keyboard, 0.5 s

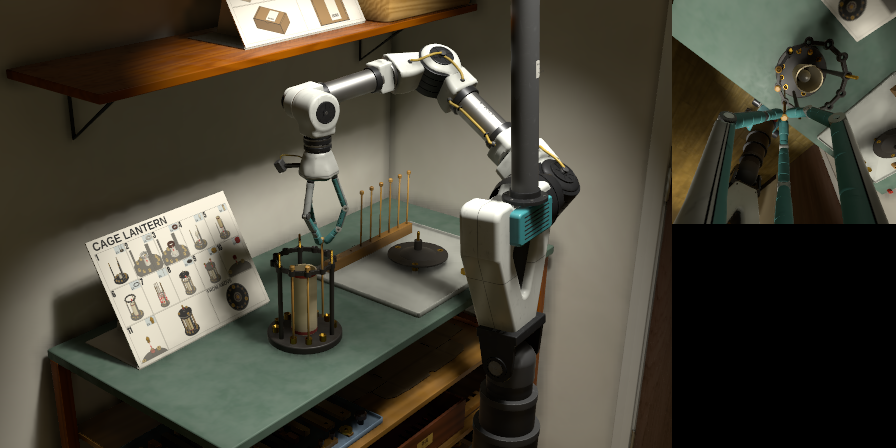R -34 834 1918, 3 100 -2, 51 1 86, 6, tips 0 -8 199, 8 5 199, -9 5 199. Base. Camera 1108, 0 38 92, 100 0 0

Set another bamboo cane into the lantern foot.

> a1 f38 s1 x6 thumb 0 -1 1 middle 1 1 0
